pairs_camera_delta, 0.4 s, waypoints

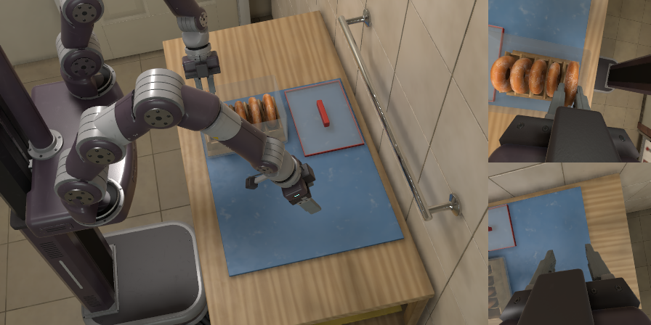R 156 80 1387, 48 43 76, 18 80 -57, 60. L -101 -180 1624, 14 85 51, -98 19 -4, 21. Base. Camera 1392, -8 -56 -83

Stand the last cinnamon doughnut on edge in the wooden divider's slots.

R: position x=+0 y=+0 z=+0 | L: position x=+3 y=+25 z=+38 rotation rx=+0.2 ry=+0.1 rz=-0.3 grip=-2 | base forward=+0 left=+0 turn_left=+0.0
